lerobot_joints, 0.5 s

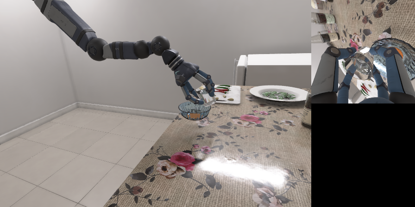R joints -7 37 61 0 -56 -135, 662 79 102, 66 8 -75, -61 64 -47, 49, tips 0 -34 146, 32 0 147, 0 32 146, -32 0 147. Torso joints 370. Camera 789 -599 334, -42 84 -35, 90 42 -7
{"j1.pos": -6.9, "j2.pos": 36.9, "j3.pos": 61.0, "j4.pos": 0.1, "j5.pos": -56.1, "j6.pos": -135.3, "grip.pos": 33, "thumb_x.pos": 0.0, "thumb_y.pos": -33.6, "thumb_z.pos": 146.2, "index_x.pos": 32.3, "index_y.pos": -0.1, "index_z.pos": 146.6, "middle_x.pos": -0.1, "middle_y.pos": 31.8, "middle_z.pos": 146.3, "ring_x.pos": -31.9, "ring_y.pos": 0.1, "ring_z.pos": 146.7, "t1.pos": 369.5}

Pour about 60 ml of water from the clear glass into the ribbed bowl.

{"j1.pos": -8.3, "j2.pos": 38.6, "j3.pos": 57.1, "j4.pos": 0.0, "j5.pos": -53.4, "j6.pos": -135.1, "grip.pos": 23, "thumb_x.pos": 0.0, "thumb_y.pos": -23.0, "thumb_z.pos": 142.8, "index_x.pos": 16.3, "index_y.pos": 0.5, "index_z.pos": 140.6, "middle_x.pos": 0.0, "middle_y.pos": 17.2, "middle_z.pos": 140.9, "ring_x.pos": -15.8, "ring_y.pos": -1.6, "ring_z.pos": 141.4, "t1.pos": 369.6}
